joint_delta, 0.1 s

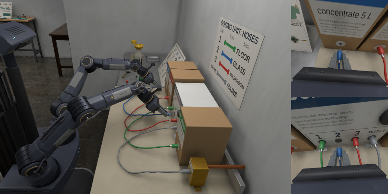R joints -31 53 11 51 -61 57 53, 690 69 904, 73 -1 -68, -1 -100 0, 16. L joints 40 33 49 66 -49 44 6, 680 396 906, 74 1 -67, 1 -100 0, 16. Torso joints 272. Base. Camera 528 -839 1537, 5 86 -50, 100 -3 4

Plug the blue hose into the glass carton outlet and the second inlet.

R504521506454510511475484 L478518494466494514494484 B500500500
